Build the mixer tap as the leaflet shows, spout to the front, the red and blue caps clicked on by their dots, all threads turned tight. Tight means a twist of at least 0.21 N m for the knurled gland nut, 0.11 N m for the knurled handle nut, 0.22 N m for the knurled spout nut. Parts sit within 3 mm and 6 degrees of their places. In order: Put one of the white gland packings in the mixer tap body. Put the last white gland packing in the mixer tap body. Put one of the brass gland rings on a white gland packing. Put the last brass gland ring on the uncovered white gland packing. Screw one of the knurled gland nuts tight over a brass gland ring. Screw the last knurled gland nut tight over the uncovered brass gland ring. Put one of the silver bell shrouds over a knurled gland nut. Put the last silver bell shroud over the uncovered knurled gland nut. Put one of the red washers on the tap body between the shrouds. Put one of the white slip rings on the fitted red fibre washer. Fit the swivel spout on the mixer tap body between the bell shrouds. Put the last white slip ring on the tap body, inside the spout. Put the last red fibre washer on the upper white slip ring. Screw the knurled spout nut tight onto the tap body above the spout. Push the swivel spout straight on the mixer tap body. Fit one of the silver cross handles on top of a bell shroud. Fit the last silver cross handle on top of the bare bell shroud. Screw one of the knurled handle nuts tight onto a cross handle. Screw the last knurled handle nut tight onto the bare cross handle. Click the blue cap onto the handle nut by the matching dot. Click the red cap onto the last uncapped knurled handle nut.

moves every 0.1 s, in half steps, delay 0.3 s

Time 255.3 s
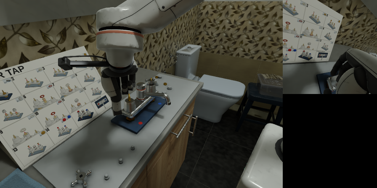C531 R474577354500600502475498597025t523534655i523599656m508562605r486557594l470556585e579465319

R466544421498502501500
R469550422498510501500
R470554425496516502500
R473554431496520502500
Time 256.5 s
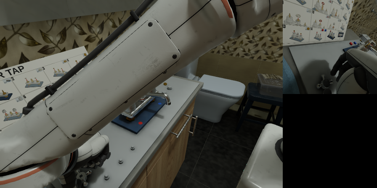C531 R457604315500600501505499600025t523534655i523599656m508562605r486557594l470556585e548488302

hold
hold
hold
R503496501
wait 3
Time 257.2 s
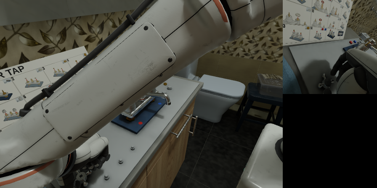C531 R457604315500600501505499600025t523534655i523599656m508562605r486557594l470556585e548488302

R501504502t501506500i501495501
R499510503
R499514503i501495500
R501514502i500494500
R503512501t500501500i500494500
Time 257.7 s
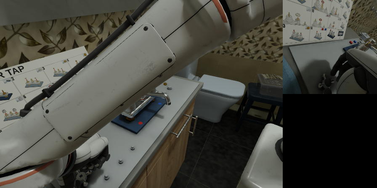C531 R457605315500600501505499600019t524538655i524596657m508562605r486557594l470556585e548488302

R503506501t500502500i500494500
Rt500503500i501494500
R502498499t500503500i501494500
Rt500499499i501494499
